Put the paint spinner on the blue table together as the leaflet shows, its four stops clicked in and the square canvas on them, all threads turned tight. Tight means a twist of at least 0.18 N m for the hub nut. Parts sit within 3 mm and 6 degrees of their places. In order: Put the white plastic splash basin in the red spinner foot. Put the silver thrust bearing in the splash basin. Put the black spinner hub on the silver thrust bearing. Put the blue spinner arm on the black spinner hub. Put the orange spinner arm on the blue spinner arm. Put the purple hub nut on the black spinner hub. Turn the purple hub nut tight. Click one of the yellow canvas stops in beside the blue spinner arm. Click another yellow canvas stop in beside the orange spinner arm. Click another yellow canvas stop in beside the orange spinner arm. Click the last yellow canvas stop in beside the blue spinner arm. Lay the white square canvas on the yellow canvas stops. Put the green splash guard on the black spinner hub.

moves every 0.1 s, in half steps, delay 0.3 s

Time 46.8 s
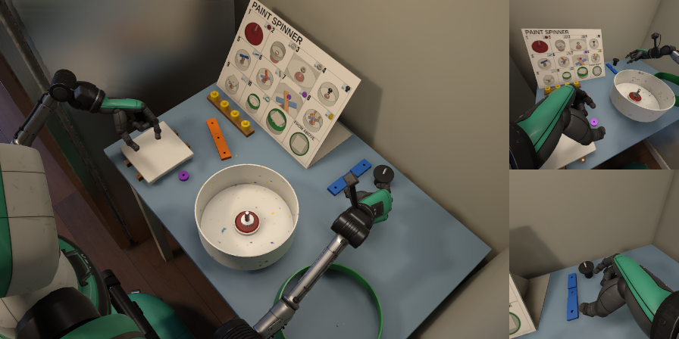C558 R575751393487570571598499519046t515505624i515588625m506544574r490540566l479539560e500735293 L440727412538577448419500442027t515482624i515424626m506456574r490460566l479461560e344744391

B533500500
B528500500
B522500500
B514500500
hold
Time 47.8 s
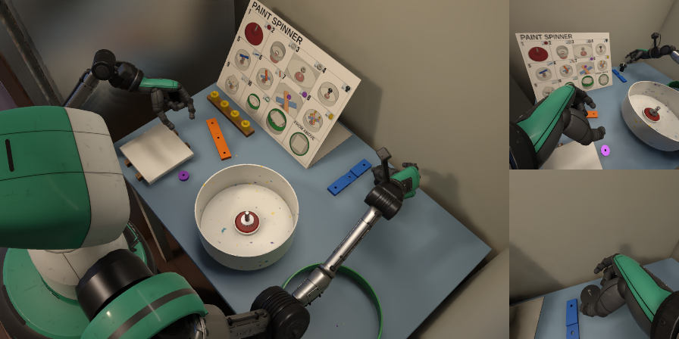C558 R591751406487569571598499519046t515505624i515588625m506544574r490540566l479539560e516734307 L456727426538577448419500442027t515482624i515424626m506456574r490460566l479461560e360744405

hold
hold
R500498498
R502500498
hold
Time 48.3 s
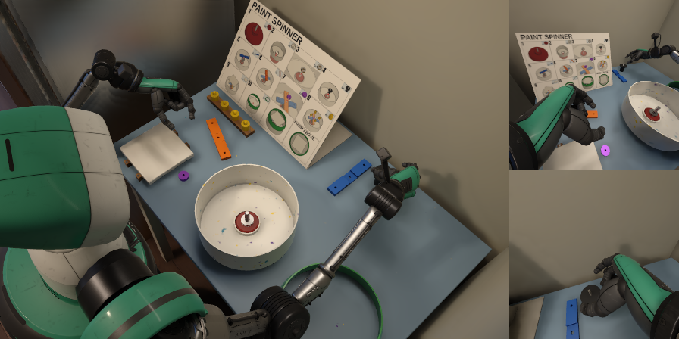C558 R591751407487570571598499519046t515505624i515588625m506544574r490540566l479539560e516734307 L456728426538576448419500442027t515482624i515424626m506456574r490460566l479461560e360744405

hold
hold
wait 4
R499518504498500500500
R500538508
R498544511
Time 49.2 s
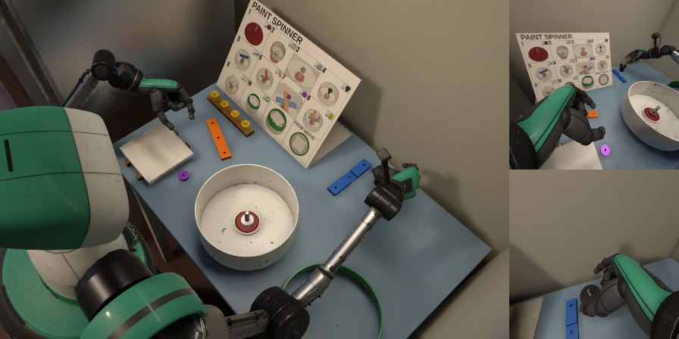C558 R591751406487570571598499519046t515505624i515588625m506544574r490540566l479539560e516734306 L456728426538576448419500442027t515482624i515424626m506456574r490460566l479461560e360744405

R500538508
R499530506
R499522504
R499516504
R499514504
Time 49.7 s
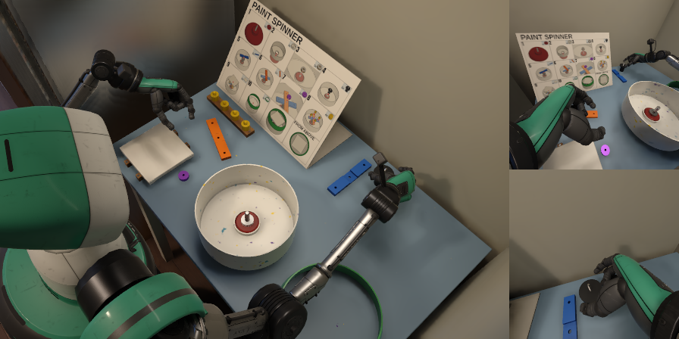C558 R591760408486570570598500519046t515505624i515588625m506544574r490540566l479539560e515735309 L456728426538576448419500442027t515482624i515424626m506456574r490460566l479461560e360744405

hold
hold
hold
Rt500505500i500495500
hold
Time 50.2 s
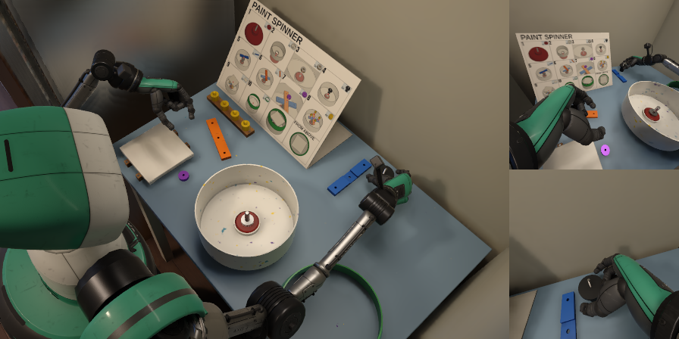C558 R591764409486570570598500519046t515505624i515588625m506544574r490540566l479539560e514735310 L456728426538576448419500442027t515482624i515424626m506456574r490460566l479461560e360744405

Rt500505500i500495500
Rt500504500i500495500
Rt500504500i500495500
Ri500495500
Rt500499500i500499500
Rt500505500i500494500m500500499r500500499l500500499
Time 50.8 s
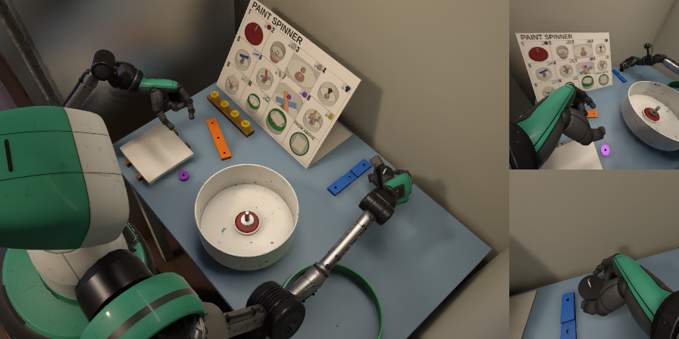C558 R591764409486570570598500519036t515511624i515581625m506544574r490540566l479539560e514735310 L456728426538576448419500442027t515482624i515424626m506456574r490460566l479461560e360744405

Rt501511499i501489499m500500497r500500497l501500497
Rt501515498i501486498
Rm500500497r500500497l501501497
R500498500t500516498i501485498m500500497r500500497l501500497
R500490500m500500497r500500497l500500498
R500478500t501515498m500500497r500500497l500500498
R500466498m500500497r500500497l500500498
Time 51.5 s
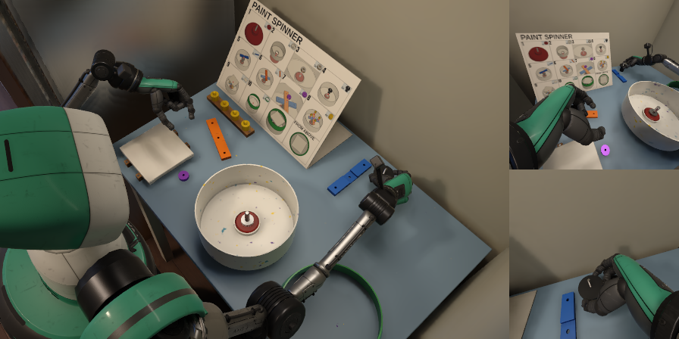C558 R591764409486570570598500519033t515513624i515578625m506544571r490540563l479540556e514735310 L456728426538576448419500442027t515482624i515424626m506456574r490460566l479461560e360744405

R500460498
R500464500m500500497r500501498l500501498
R500474500
R500486500
Rm500501498r499501499l500501499
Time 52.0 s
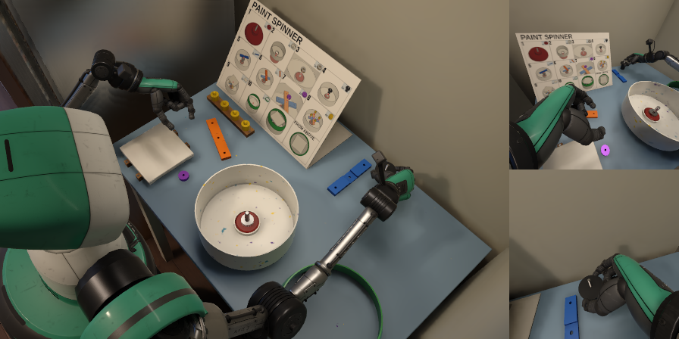C558 R591757409487570570598500519033t515513624i515578625m506544566r491540558l479539553e515734309 L456728426538576448419500442027t515482624i515424626m506456574r490460566l479461560e360744405

R498498500
hold
R496498499r500501499l500501500
R473486489500494500500
R448474478500486500500
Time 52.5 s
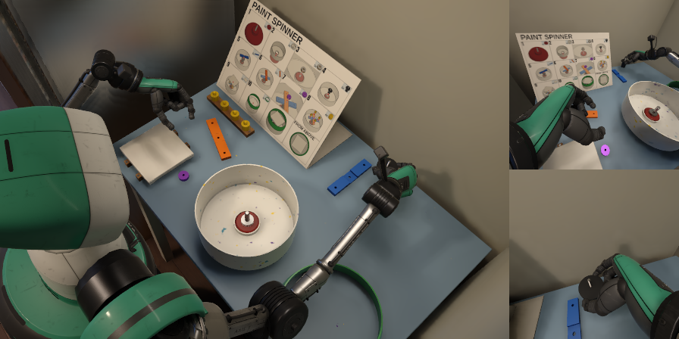C558 R591754409486570570598500519033t515513624i515578625m506545563r490542557l478541551e515734309 L456728426538576448419500442027t515482624i515424626m506456574r490460566l479461560e360744405

R428466470500482500500
R420462468500478500500
R413460467500476500500
R413460467500476502500
R413460465498478502500e496512450
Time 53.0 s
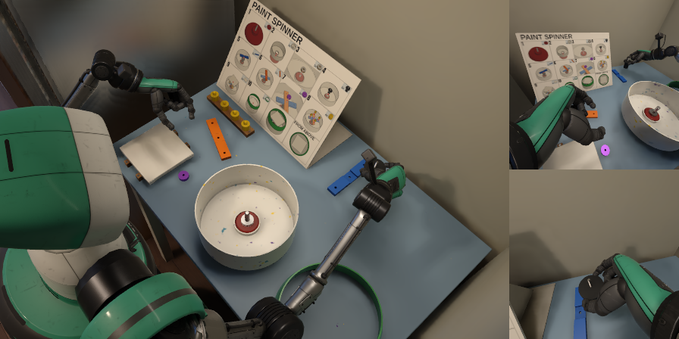C558 R577748404479570568595499530033t515513624i515578625m506545563r490542556l478542551e513741300 L456728426538576448419500442027t515482624i515424626m506456574r490460566l479461560e360744405

R413460465498476500500
R413460465500476500500
R413458467500476502500
R412458467500476502500
R411462465500476502500
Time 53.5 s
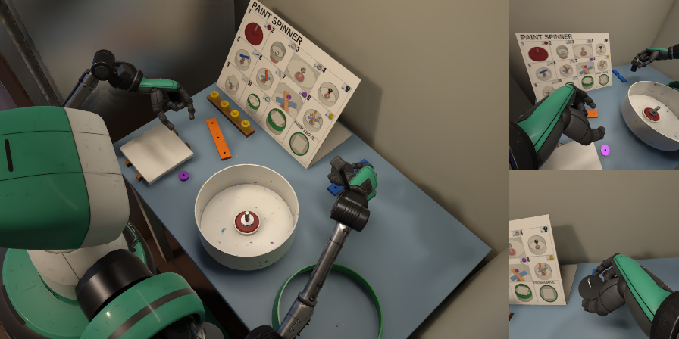C558 R553737394466570562587499549033t515513624i515578625m506545563r490542556l478542551e511744287 L456728426538576448419500442027t515482624i515424626m506456574r490460566l479461560e360744405

R411470465500476502500
R409480464498474502500
R409494464498474500500
R409508464500476500500
R411522465500476502500
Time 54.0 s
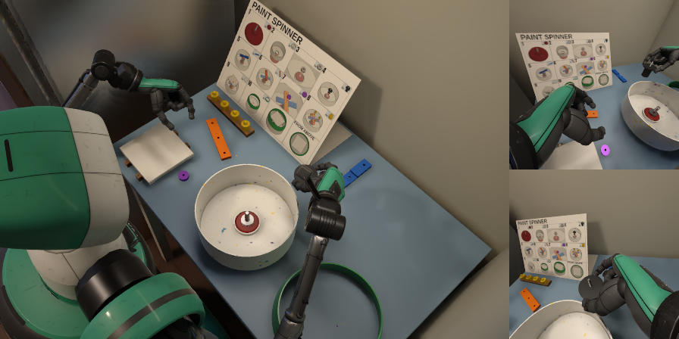C558 R529728385453570554575500566033t515513624i515578625m506545563r490542556l478542551e508746279 L456728426538576448419500442027t515482624i515424626m506456574r490460566l479461560e360744405

R413528467500476502500
R427528472500480500500
R442524477500484500500
R460516484498488502500
R476510491
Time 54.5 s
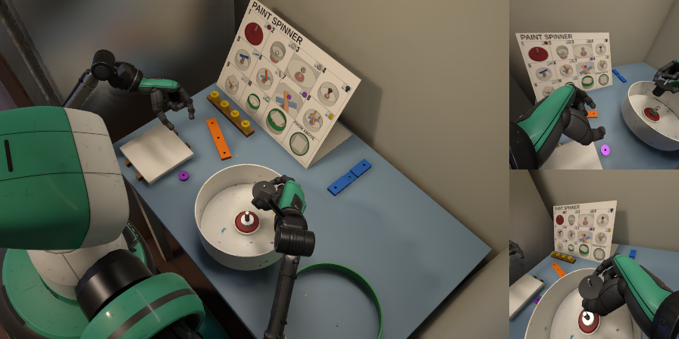C558 R506733376444570544561499579033t515513624i515578625m506545563r490542556l478542551e500749268 L456728426538576448419500442027t515482624i515424626m506456574r490460566l479461560e360744405

R489504496500496500500
hold
hold
hold
hold
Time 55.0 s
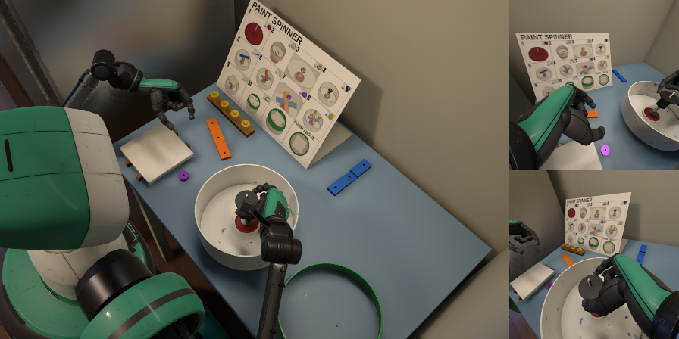C558 R500735373441570540556499583033t515513624i515578625m506545563r490542556l478542551e497750264 L456728426538576448419500442027t515482624i515424626m506456574r490460566l479461560e360744405

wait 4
R500500500
hold
hold
hold
R498508500
R498518500
R500518498
R502512498
R502508500
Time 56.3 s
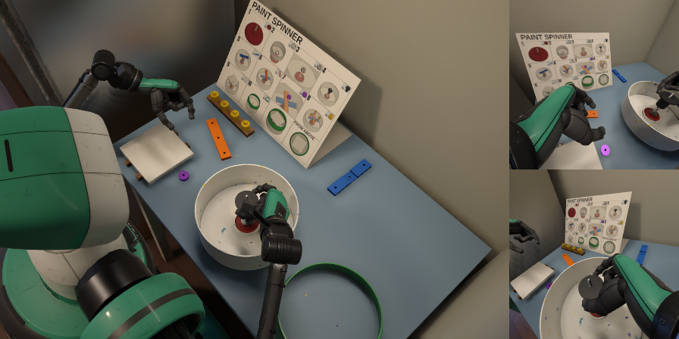C558 R499737373441570540556499583033t515513624i515578625m506545563r490542556l478542551e496750264 L456728426538576448419500442027t515482624i515424626m506456574r490460566l479461560e360744405

R500510500
R500514500
R500518500
R500522500
R500524500
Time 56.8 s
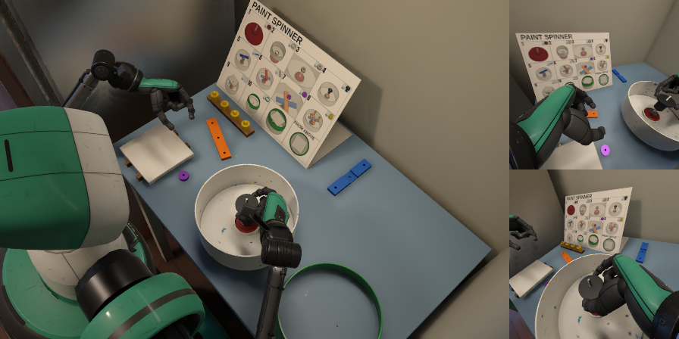C558 R500741373441570540556500583033t515513624i515578625m506545563r490542556l478542551e495751262 L456728426538576448419500442027t515482624i515424626m506456574r490460566l479461560e360744405

R500524500
R500520500502502500500
R500516500t500515498i502484497r500501500
R500510500500500500500
hold
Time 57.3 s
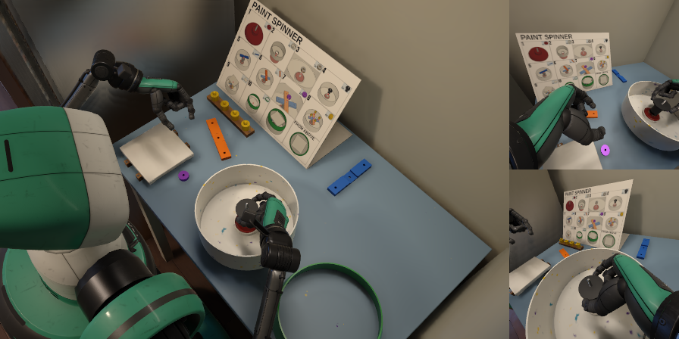C558 R499747373441569541556499583033t515513624i515578625m506545563r490542556l478542551e492751260 L456728426538576448419500442027t515482624i515424626m506456574r490460566l479461560e360744405

hold
Rt500512499i501489499
Rt500504500i500496500
Rt500499500i500501500
R500498500t500499500i500501500
R500488500t500498500i500501500
R500474500t500498500i500502500
R500462500t500495500i500506500m500500502r500499501l500499501
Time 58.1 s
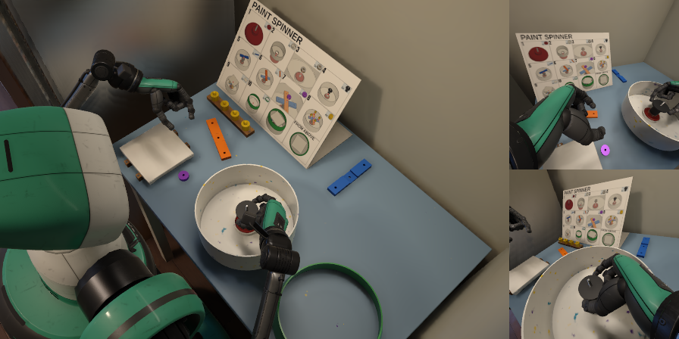C558 R500748373441569541556499583036t515512624i515580625m506545563r490543556l478542551e491751259 L456728426538576448419500442027t515482624i515424626m506456574r490460566l479461560e360744405

R500456500t500495500i500507500m500499506r500500503l500500503e514500520
R498464500m500498507r500498505l500499504
R498476500m500499507r500499503l501498506
Rm500500505r500497504l501498503
Rm500501504r500498504l500500502
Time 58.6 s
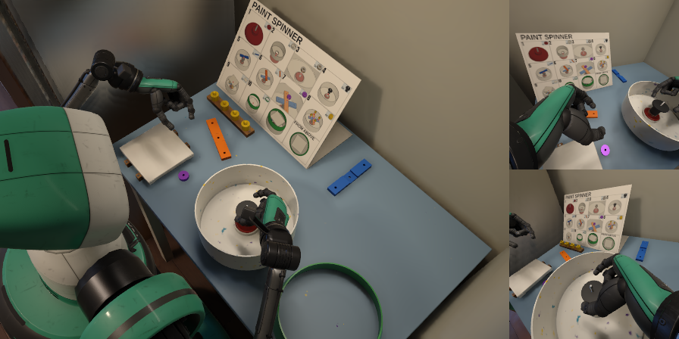C558 R500740373441569541556499583044t514506624i515586625m506544567r490543558l478542553e494751263 L456727426538577448419500442027t515482624i515424626m506456574r490460566l479461560e360744405

Rm500500502l500500502
Rr500500502
R505498503500502500500t500503500i500497500r500501502l501499502
R526494517498512500500t500508500i500492500
R550490533496524501500t500512500i500488500
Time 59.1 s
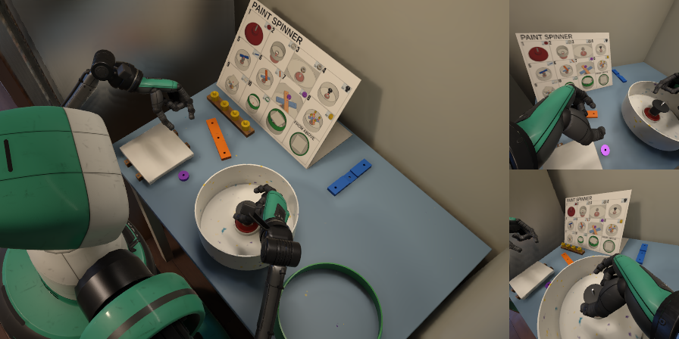C558 R499738373441569541556499583045t515505624i515587625m506544574r490539564l478540558e495751264 L456728426538576448419500442027t515482624i515424626m506456574r490460566l479461560e360744405

R564486542494532499500t501500500i500499500
R569486547494536499500t501504500i501496500r500500499l500500499
R569488547494538499500t500499500i500497500r499500500l500500499
R564492542494538499500t500504500l500499500
R561496538494538499500t500504500l500500501
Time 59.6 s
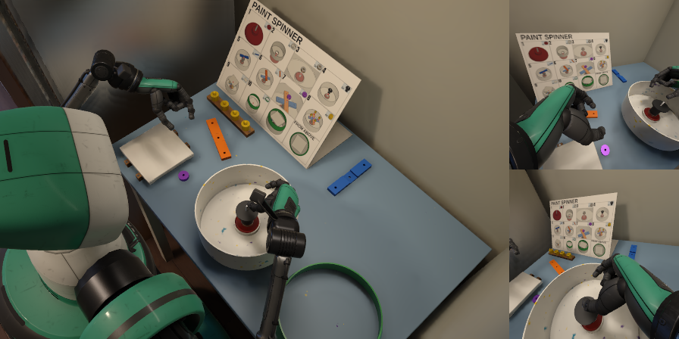C558 R511736381449571549570502571034t515512624i515579625m506543574r490540566l479539560e501750273 L456728426538577448419500442027t515482624i515424626m506456574r490460566l479461560e360744405

R556502535494538499500t500501500
R552506532494538499500t500505499i500493499r501500499l500501499
R549508531494538499500t500502500i500499500r501500500l501500500
R547512529494536499500t500504500i500497500l501500500
R545514528493536497500t500500501i500503500
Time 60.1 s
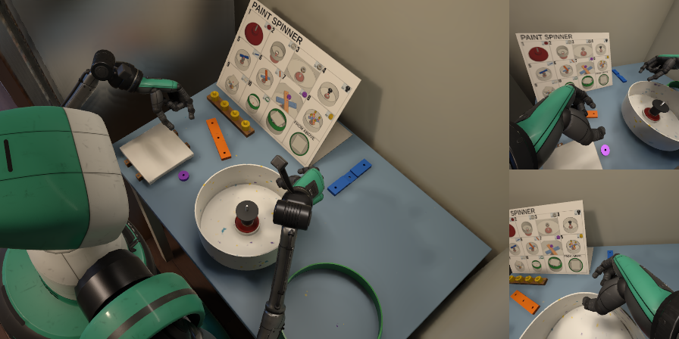C558 R528735392467574559590506543028t515516624i515575625m506543574r489540566l478539560e504749287 L456728426538577448419500442027t515482624i515424626m506456574r490460566l479461560e360744405

R542516524491538498500i500502500
R540518524492538500500t500499500
R540518524494538499500
R540518524494536499500e510482541
R540518524494536499500e522472536
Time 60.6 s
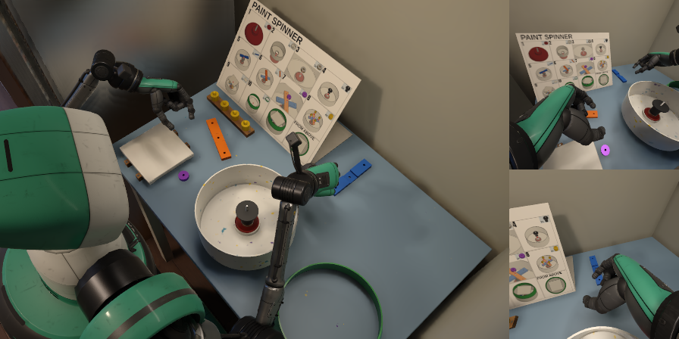C558 R541739399489579561599507510025t515519625i515574625m506543574r490540566l479539560e504747300 L456728426538577448419500442027t515482624i515424626m506456574r490460566l479461560e360744405

R540518524494538499500e525466540
R540518524494538499500e521462543
R537520523494536499500e520460545
R533524520494536499500e513462544
R528528515494536499500
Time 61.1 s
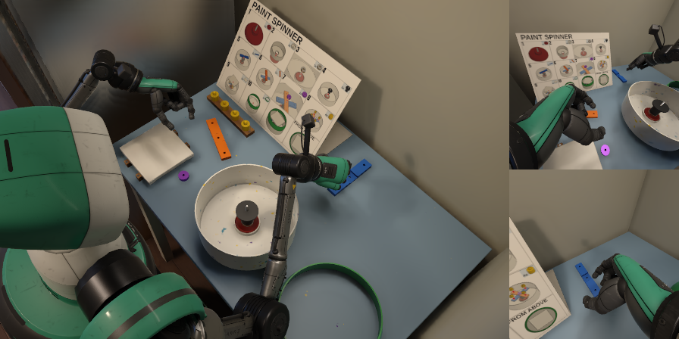C558 R553745406509582556597506475025t515519624i515575625m506543574r490540566l479539560e509740311 L456728426538577448419500442027t515482624i515424626m506456574r490460566l479461560e360744405

R520534506492536500500
R513542501492536500500
R507546496494536499500
R503546495494536499500
R501538496494528499500e486482531
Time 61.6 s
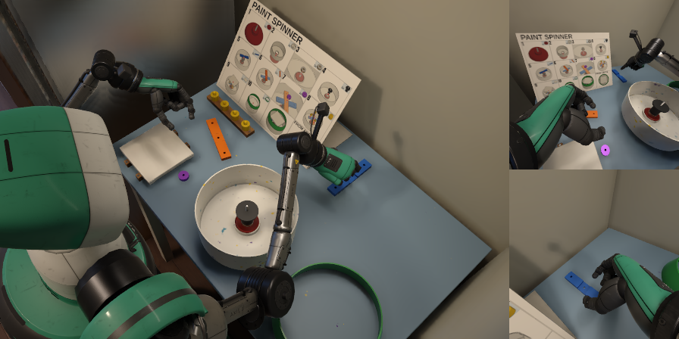C558 R561753409527585544583503444025t515519624i515575625m506543574r490540566l479539560e508733323 L456728426538577448419500442027t515482624i515424626m506456574r490460566l479461560e360744405

R499526496496518499500e496484521
R501512496498510498500
R500504498500504500500
hold
hold
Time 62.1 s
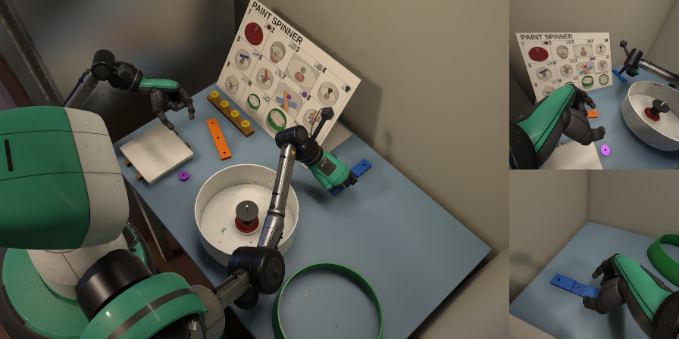C558 R562763408538587532566499425025t515519624i515575625m506543574r490540566l479539560e504729330 L456728426538576448419500442027t515482624i515424626m506456574r490460566l479461560e360744405

hold
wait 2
R502518502e504496499
R507536505500498500500e506492501
R507536505e505492503
R505528503e503494504
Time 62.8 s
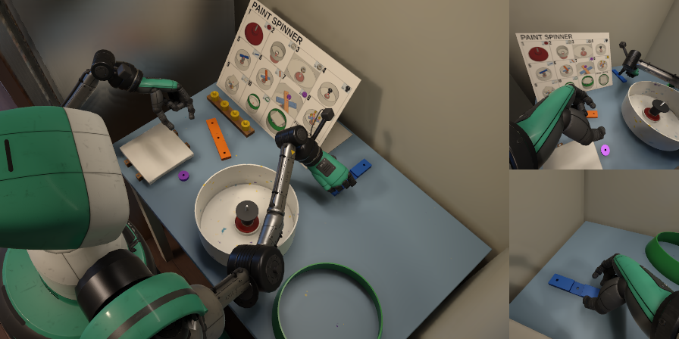C558 R562763408538587532565499424025t515519624i515575625m506543574r490540566l479539560e505729330 L456728426538576448419500442027t515482624i515424626m506456574r490460566l479461560e360744405

R502522502e503496504
R502516500e502496502
R502508500
hold
hold
